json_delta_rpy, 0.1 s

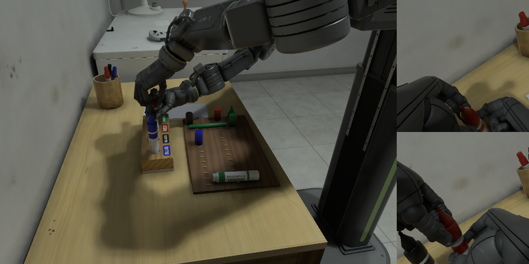R 572 21 829, 47 82 -33, 87 -50 1, 3, tips 15 28 104, 13 49 105, 6 38 52, -9 36 47, -19 35 43. L 569 20 871, 1 -15 -99, -100 -5 0, 17, tips 13 -24 105, 20 -55 105, 6 -52 105, -8 -34 55, -18 -33 50. Base. Camera 555 682 1195, -13 -83 -54, -99 16 -1

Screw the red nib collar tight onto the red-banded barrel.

{"right": {"grip": 0.00}, "left": {"rotation": {"roll": 1.5, "pitch": -0.4, "yaw": -9.4}, "grip": 0.17, "thumb": {"thumb_x": 0.0, "thumb_y": -2.6, "thumb_z": -0.4}, "index": {"index_x": 0.0, "index_y": -0.9, "index_z": -0.2}, "middle": {"middle_x": 0.0, "middle_y": -1.6, "middle_z": -0.6}}}
